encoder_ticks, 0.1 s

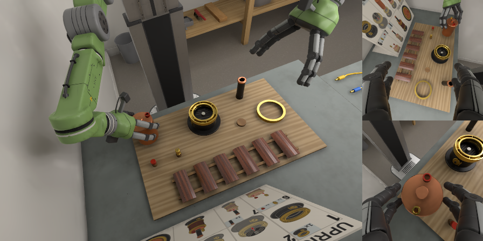R joints 15 6 63 19 88 -156 16, 465 -215 91, -37 44 -82, 77 64 0, 88, tips 19 -52 147, 18 52 147, -18 52 147, -18 -52 147. L joints 16 1 86 21 90 -135 59, 571 173 259, 13 -61 -78, -98 -21 0, 126, tips 18 74 147, 18 -74 147, -18 -74 147, -18 74 146. Torso joints 804. Base. Camera 880 -155 620, -58 10 -81, 35 93 -13
2220,2119,2763,2259,3054,275,2234,88,19,-52,147,18,52,147,-18,52,147,-18,-52,147,2226,2055,3025,2293,3076,514,2717,126,18,74,147,18,-74,147,-18,-74,147,-18,74,146,804,0,0,2048

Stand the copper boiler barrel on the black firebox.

2220,2119,2764,2257,3054,275,2234,89,19,-53,147,18,52,147,-18,53,147,-18,-53,147,2226,2055,3026,2293,3076,514,2717,126,18,74,147,18,-73,147,-18,-73,147,-18,73,147,804,0,0,2048
